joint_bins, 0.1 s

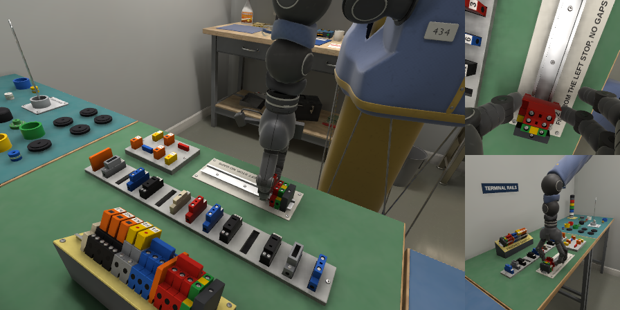R joints -36 127 14 133 -51 4 -24, 524 -429 48, 1 0 -100, -100 9 -1, 62, tips 0 -38 177, 15 58 178, -15 34 178. Torso joints 629. Camera 983 -429 418, -81 -15 -56, -21 98 5

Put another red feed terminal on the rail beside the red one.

128 128 128 129 128 126 129 79 128 126 128 128 128 128 128 132 130 128
